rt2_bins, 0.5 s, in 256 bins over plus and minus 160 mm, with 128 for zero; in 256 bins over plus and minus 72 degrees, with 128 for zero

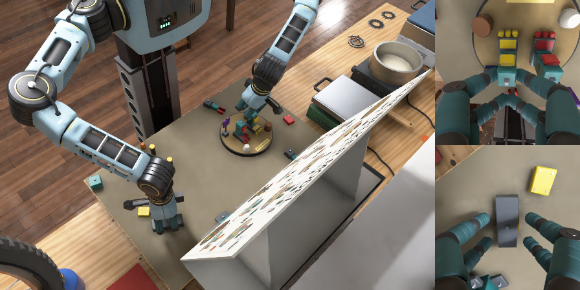R 488 -355 913, 0 0 -100, -87 50 0, 44, tips 19 -30 131, 19 30 131, -19 30 131, -19 -30 131. L 391 53 961, -25 2 -97, 4 -100 -3, 15, tips 18 15 130, 19 -16 131, -19 -5 126, -19 5 126. Base. Camera 853 -526 1796, -42 40 -81, 67 74 2

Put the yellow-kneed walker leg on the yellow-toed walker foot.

0 128 128 128 128 128 128 155 128 128 128 128 128 128 128 128 128 128 128 128 127 129 118 128 128 128 254 128 128 128 128 128 128 128 128 128 128 128 128 128 128 128
